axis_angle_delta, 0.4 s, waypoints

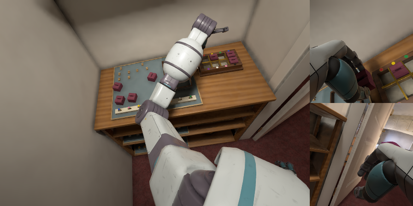R 428 -70 623, 56 12 -82, 83 -17 53, 30, tips 21 33 154, 30 83 155, 6 83 154. L 785 517 949, 1 1 -100, -80 -60 -1, 43, tips 21 -26 153, 30 -89 154, 6 -89 155. Base. Camera 61 249 1604, 38 40 -83, 51 -84 -18

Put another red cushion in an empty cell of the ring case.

right position: 0.0 0.0 0.0; rotation: 0.67 -0.01 0.74 0.1; thumb: 0.0 0.0 0.0; index: 0.0 0.0 0.0; middle: 0.0 0.0 0.0
left position: 4.6 -2.7 -4.9; rotation: 0.03 -0.23 -0.97 1.8; gripper: 2.9; thumb: 0.1 -1.7 -0.3; index: 0.0 1.1 -0.2; middle: 0.0 0.6 -0.2
base: 0.0 0.0 0.0
